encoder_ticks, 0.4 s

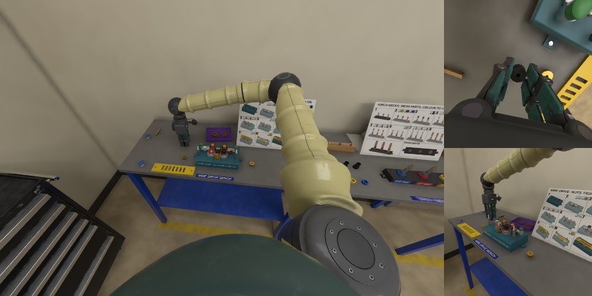R joints 97 46 68 93 -85 -73 -10, 801 -264 69, -1 0 -100, -82 57 1, 25. Torso joints 703. Base. Head -35 45. Camera 117 -48 704, 58 -40 -71, -57 -82 0
3155,2567,2824,3108,1079,1212,1937,25,703,0,0,2048,1650,2560

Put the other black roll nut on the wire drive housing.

3200,2610,2849,3163,1092,1156,1459,17,700,0,0,2048,1650,2560
